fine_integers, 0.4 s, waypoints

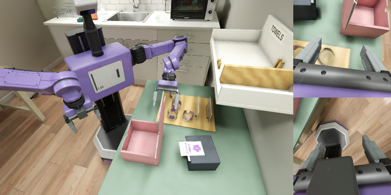R 370 -211 924, 0 0 -100, 0 -100 0, 94. L 471 139 891, 46 -54 -71, -76 -65 0, 94. Base. Camera 849 -203 1418, -62 39 -68, 58 82 -6
37046,-21065,92356,31411,19,-20,9400,47139,13873,89114,23973,-11017,9923,9400,0,0,0

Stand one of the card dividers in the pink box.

36755,-21054,92490,31415,17,24,9400,46913,13879,89246,23968,-11033,9956,9400,1113,0,3
